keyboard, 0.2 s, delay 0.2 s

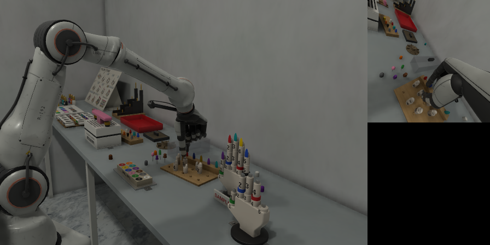R 14 426 1175, 1 100 3, 27 -4 96, 9, tips 21 44 177, 22 88 178, 9 62 106, -14 57 94, -30 56 85. Base. Camera 508, 0 26 97, 100 -2 0

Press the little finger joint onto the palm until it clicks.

> f13 x1 thumb 0 1 0 index 0 -2 0
